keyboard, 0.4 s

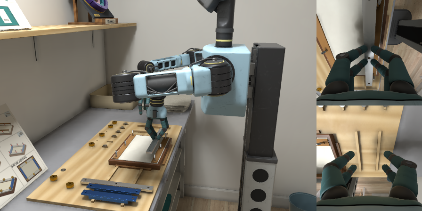R -61 463 1463, 0 100 0, 21 0 98, 64, tips 19 -40 131, 19 40 131, -19 40 131, -19 -40 131. L -5 487 1188, 0 100 0, 98 0 -22, 6, tips 19 11 131, 19 -11 131, -19 -11 132, -19 11 131. Base. Camera 1403, 0 29 96, 100 0 0

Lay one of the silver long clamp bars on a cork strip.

L> d13 s2 k1 l2 x6
